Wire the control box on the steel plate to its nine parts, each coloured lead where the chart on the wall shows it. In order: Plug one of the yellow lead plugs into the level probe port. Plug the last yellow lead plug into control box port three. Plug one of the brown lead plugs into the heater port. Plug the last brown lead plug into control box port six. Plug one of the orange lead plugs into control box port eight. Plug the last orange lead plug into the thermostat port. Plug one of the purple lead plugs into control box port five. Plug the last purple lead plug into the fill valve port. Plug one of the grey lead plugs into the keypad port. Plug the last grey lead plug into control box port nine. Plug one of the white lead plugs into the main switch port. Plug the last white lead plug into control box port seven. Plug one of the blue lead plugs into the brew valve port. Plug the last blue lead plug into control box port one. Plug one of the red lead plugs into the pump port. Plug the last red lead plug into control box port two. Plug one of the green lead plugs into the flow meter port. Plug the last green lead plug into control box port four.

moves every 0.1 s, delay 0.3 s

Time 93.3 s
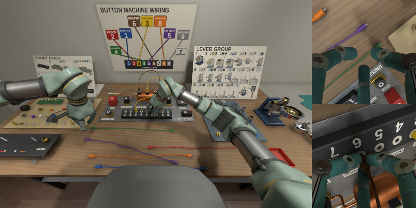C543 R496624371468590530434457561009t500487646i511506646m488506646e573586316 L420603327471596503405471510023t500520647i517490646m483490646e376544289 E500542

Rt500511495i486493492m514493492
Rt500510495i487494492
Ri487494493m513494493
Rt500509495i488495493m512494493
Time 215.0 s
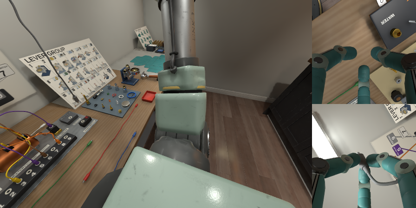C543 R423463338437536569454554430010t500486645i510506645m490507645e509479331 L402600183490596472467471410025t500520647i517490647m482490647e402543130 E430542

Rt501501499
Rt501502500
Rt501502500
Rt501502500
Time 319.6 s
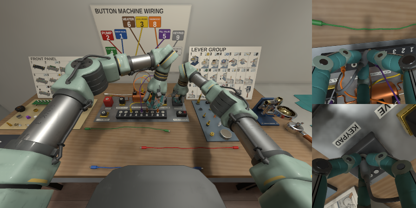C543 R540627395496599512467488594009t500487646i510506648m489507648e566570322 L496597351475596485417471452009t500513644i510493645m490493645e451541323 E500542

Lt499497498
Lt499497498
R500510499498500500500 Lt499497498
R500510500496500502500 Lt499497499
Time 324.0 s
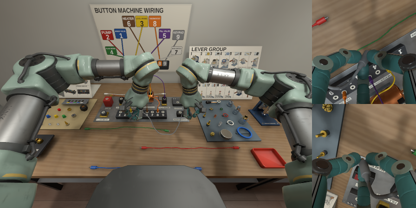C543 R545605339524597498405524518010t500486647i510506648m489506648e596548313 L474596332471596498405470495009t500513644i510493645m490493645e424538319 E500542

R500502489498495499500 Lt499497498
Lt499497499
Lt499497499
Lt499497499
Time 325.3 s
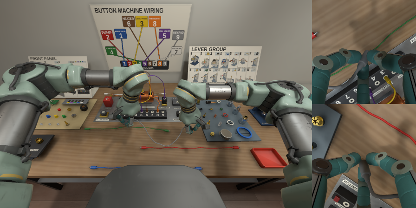C543 R546619329529596499404529501010t500486647i510506648m489506648e596556313 L465605329470596500404470501009t500513644i510493645m490493645e413545317 E500542

Lt499497499
R500501499 L499501499t499497499
Lt499497499
Lt499497498
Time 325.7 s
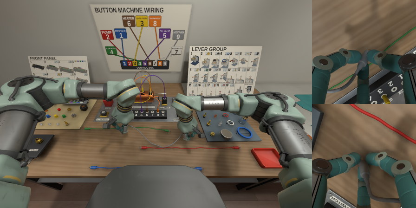C543 R546632328529596499404530501010t500486647i510506648m489506648e596565313 L457616329470596500404470501009t500513644i510493645m490493645e407552314 E500542

Ri498499499 Lt499497498
R500498499t500501500i499499500m501500500 Lt499497498
R500496499t500499500i501500500m499500500 Lt499497499
R501492499500500505500t500498500i502501500m498501500 Lt499497499
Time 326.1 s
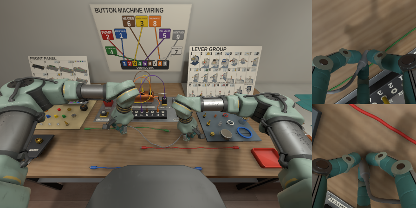C543 R546633328529596499404529501010t500486647i510506648m489506648e596566313 L457617329470596500404470501009t500513644i510493645m490493645e406553314 E500542

R501488499500500512500t500497500i503502500m497502500 Lt499497499
R502485499500500518500t500496500i504502500m496502500 Lt499497499
R503485499500500521500t500490499i510506499m491505499 L501498499t499497499
R502488499501500517500t500488500i512507499m489507499 Lt499497498
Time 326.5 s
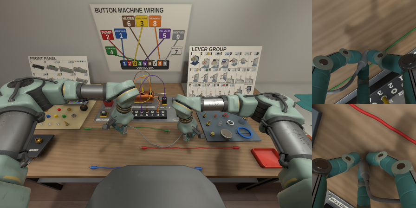C543 R546632328527596499404527501013t500484647i512506648m487506648e599566311 L457617329470596500404470501009t500513644i510493645m490493645e407553314 E500542

Rt500492500i509506499 Lt499497498
R500496499 Lt499497498
Rm498501500 Lt499497499
Lt499497499
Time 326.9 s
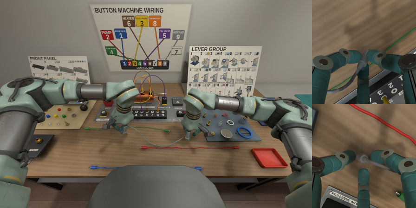C543 R546628328509600499400509501030t500475647i520511647m480511647e607568306 L457617329470596500404470501009t500513644i510493645m490493645e406553314 E500542

Lt499497499
Rt500493500i506503500m495503500 Lt499497499
Rt500485500i513508500m487508500 Lt499497499
Rt500478500i519511500m481511500 Lt499497499
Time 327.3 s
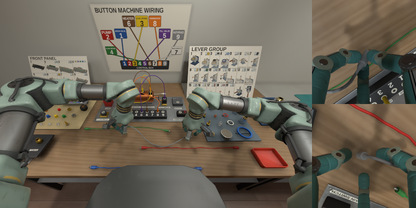C543 R546627328505600500400505501040t500472647i524514647m475514647e609569304 L457617329470596500404470501009t500513644i510493645m490493645e407553314 E500542

Rt500475500i523513500m477513500 Lt499497498
Rt500474499i524514499m476514499 Lt499497498
Rt500473499i524514499m476514499 Lt499497498
Rt500477499i521512499m479512499 Lt499497499
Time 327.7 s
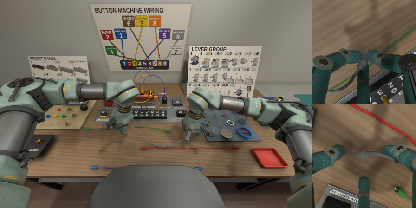C543 R546627328505600500400505501066t500458647i535520647m465520647e609569304 L457617329470596500404470501009t500513644i510493645m490493645e406553314 E500542

Rt500486500m486508499 Lt499497499
Rt500494500i507504500 Lt499497499
Rt500497500 Lt499497499
Rt500499500 Lt499497499
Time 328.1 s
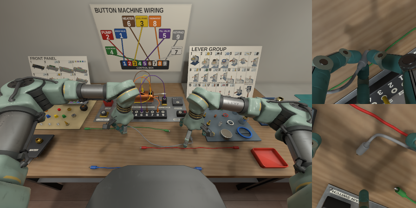C543 R546627328505600500400505501133t500425647i564537647m436537647e609569304 L457617329470596500404470501009t500513644i510493645m490493645e406553314 E500542

Lt499497499
Lt499497498
R499497500 Lt499497498
R495489501 Lt499497498m517503491
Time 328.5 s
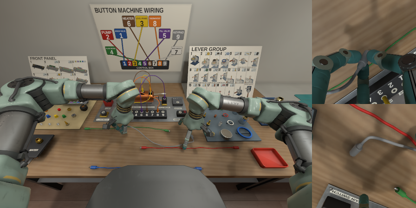C543 R546627328505600500400505501142t500417647i572541647m429541646e609569304 L457617329470596500404470501009t500513644i510493645m490493645e406553314 E500542

R490479502 Lt499497499
R487472503 Lt499497499
R486470503 Lt499497499m517504491
R488473502 Lt499497499
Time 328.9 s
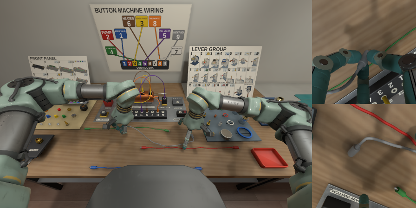C543 R545627329505600500400505501142t500418647i571541647m429541646e608568305 L457617329470596500404470501009t500513644i510493645m490492645e406553314 E500542

R490479502500500499500t500504500i496498500m505497501 Lt499497499
R494490500500500497500t500512500i489494500m512494501 Lt499497498
R497498500500500494500t500512500 Lt499497498
R498505499500500492500t500510499i491495499m509495499 Lt499497498
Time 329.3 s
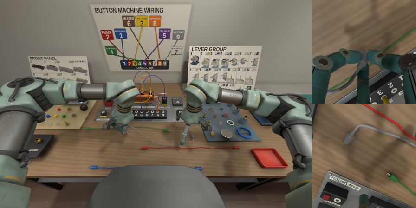C543 R542618330505600500400505501142t500418647i571541647m429541646e605563308 L457617329470596500404470501009t500513644i510493645m490492645e407553314 E500542

R498507499500500490500t500506499i491495499m509495499 Lt499497499
R499508499500500490500t500505500i491495500m509494500 Lt499497499
R499507499500500490500t500505500i490494500m510494500 Lt499497499
R499507499500500490500t500507500i489494500m511494500 Lt499497499
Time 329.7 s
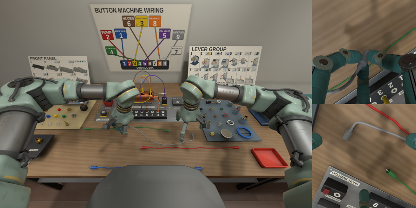C543 R540616330510599500401510501122t500431647i560535647m441534647e601560310 L457617329470596500404470501009t500513644i510493645m490492645e406553314 E500542

R499507499500500490500t500508500i490494500m510494500 Lt499497499
R499506499500500492500t500509500i490494500m510494500 Lt499497498
R499505499500500494500t500509500i490494500m510494500 Lt499497498
Rt500508500i490494500m510494500 Lt499497498
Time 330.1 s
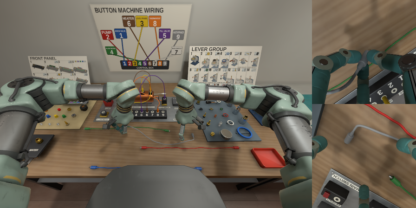C543 R540620330523597499403523501095t500439646i546527647m454527647e594558314 L457617329470596500404470501009t500513644i510493645m490492645e407553314 E500542

R500501499500500498500t500508500i490494500m510494500 Lt499497499
Rt500511500i489494500m510494500 Lt499497499
Rt500512500i489494500m511494500 Lt499497499
Rt500512500i489494500m511494500 Lt499497499
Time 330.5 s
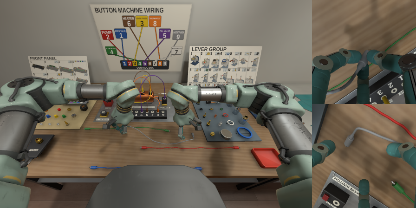C543 R540621330529596499404529501074t500449646i536521647m464521647e591558316 L457617329470596500404470501009t500513644i510493645m490492645e407553314 E500542

Rt500512500i490494500m509495500 Lt499497499
Rt500512500i495497500m505497500 Lt499497499
Rt500512500i496498500m503498500 Lt499497498i485504491
Rt500504500i498499499m502499499 Lt499497498
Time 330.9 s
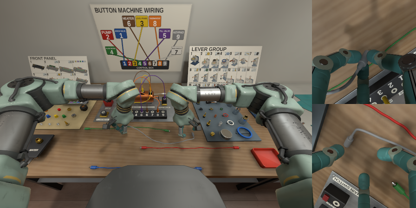C543 R540621330530596499404530501046t500462647i524514647m477514647e591558316 L457617329470596500404470501009t500513644i510493645m490492645e407553314 E500542

Rt500505498i490494496m510494496 Lt499497498
Rt500503500i499499500m501499500 Lt499497499
Rt500505499i495497498m505497498 Lt499497499
Rt500512496i488493493m512493493 Lt499497499
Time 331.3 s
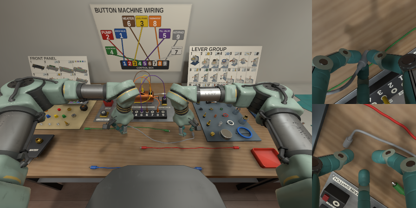C543 R540621330530596499404530501028t500476647i518511647m482511647e591558316 L457617329470596500404470501009t500513644i510493645m490492645e407553314 E500542

Rt500499500i501501500m499501500 Lt499497499
Rt500498502i506504503m493504503 Lt499497499
Lt499497499
Lt499497499
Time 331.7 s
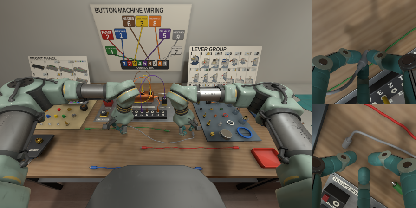C543 R540621330530596499404530501013t500482645i511506644m489506644e591558316 L457617329470596500404470501009t500513644i510493645m490492645e407553314 E500542

Rm498501501 Lt499497499
Ri501500500 Lt499497498
Ri501500500 Lt499497498
Lt499497498
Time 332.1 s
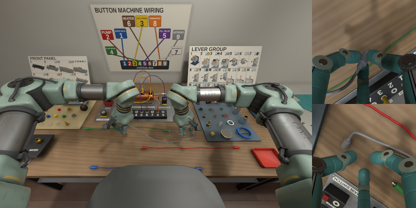C543 R540621330530596499404530501023t500480647i516510646m483510646e591558316 L457617329470596500404470501009t500513644i510493645m490492645e407553314 E500542

Lt499497499
Lt499497499
Lt499497499
Lt499497499
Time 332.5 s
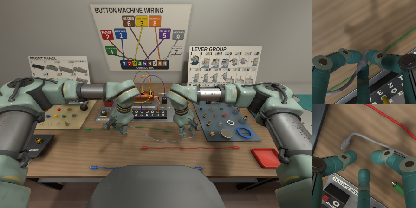C543 R540621330530596499404530501024t500479647i517510646m483510647e591558316 L457617329470596500404470501009t500513644i510493645m490492645e407553314 E500542

Lt499497499
Lt499497499
Lt499497498
Lt499497498
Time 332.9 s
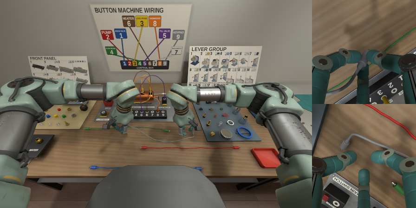C543 R540621330530596499404530501024t500479647i517510647m483510647e591558316 L457617329470596500404470501009t500513644i510493645m490492645e407553314 E500542

Lt499497498
Lt499497499
Lt499497499
Lt499497499
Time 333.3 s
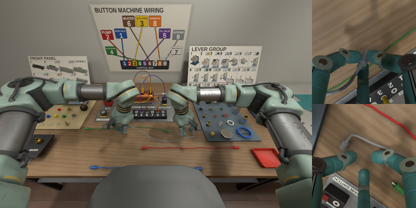C543 R540621330530596499404530501024t500479647i517510647m483510647e591558316 L457617329470596500404470501009t500513644i510493645m490492645e407553314 E500542

Lt499497499i485504492
Lt499497498
Lt499497498
Lt499497498
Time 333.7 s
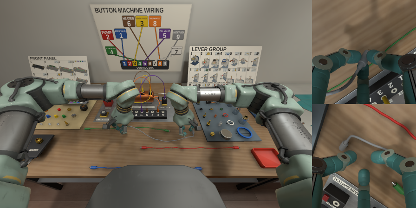C543 R540621330530596499404530501024t500479647i517510647m483510647e591558316 L457617329470596500404470501009t500513644i510493645m490492645e407553314 E500542

Lt499497499
Lt499497499
Lt499497499
Lt499497499
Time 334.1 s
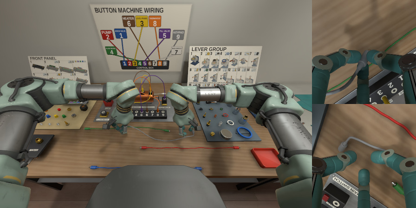C543 R540621330530596499404530501024t500479647i517510647m483510647e591558316 L457617329470596500404470501009t500513644i510493645m490492645e407553314 E500542

Lt499497499
Lt499497499
Lt499497498
Lt499497498
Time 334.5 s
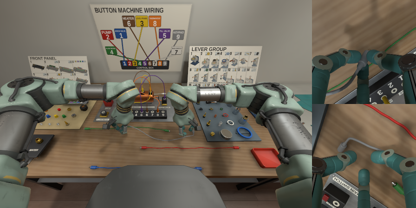C543 R540621330530596499404530501024t500479647i517510647m483510647e591558316 L457617329470596500404470501009t500513644i510493645m490492645e407553314 E500542

Lt499497498
Lt499497499
Lt499497499
Lt499497499
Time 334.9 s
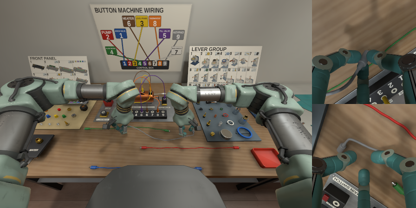C543 R540621330530596499404530501024t500479647i517510647m483510647e591558316 L457617329470596500404470501009t500513644i510493645m490492645e407553314 E500542

Lt499497499
Lt499497499
Lt499497498
Lt499497498
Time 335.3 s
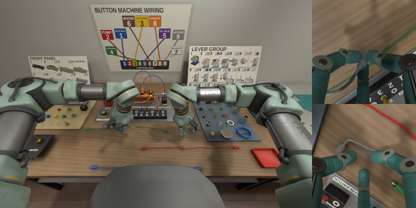C543 R540621330530596499404530501024t500479647i517510647m483510647e591558316 L457617329470596500404470501009t500513644i510493645m490492645e407553314 E500542

Lt499497498
Lt499497499
Lt499497499
Lt499497499
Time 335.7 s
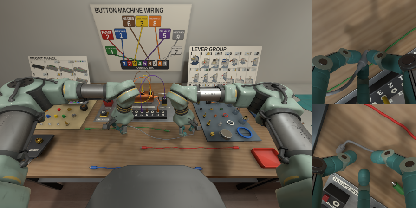C543 R540621330530596499404530501024t500479647i517510647m483510647e591558316 L457617329470596500404470501009t500513644i510493645m490492645e407553314 E500542

Lt499497499
Lt499497499
Lt499497498
Lt499497498
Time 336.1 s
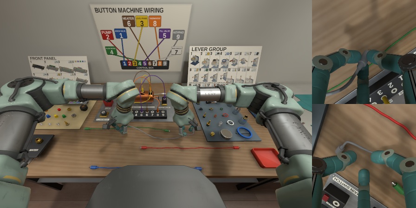C543 R540621330530596499404530501024t500479647i517510647m483510647e591558316 L457617329470596500404470501009t500513644i510493645m490492645e407553314 E500542

Lt499497498
Lt499497499
Lt499497499
Lt499497499
